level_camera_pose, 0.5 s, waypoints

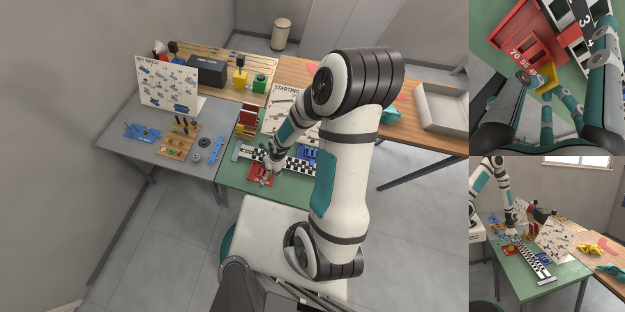R 195 832 352, 7 100 -3, 95 -7 -31, 9, tips 0 -13 146, 100 -33 140, 7 10 145, -7 10 145, -100 -32 140. Base. Camera 925, 0 89 46, 100 0 0
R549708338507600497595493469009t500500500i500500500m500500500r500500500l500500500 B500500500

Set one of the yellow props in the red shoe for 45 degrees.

R549707338507600497595493468012t500499500m501501500r499501500
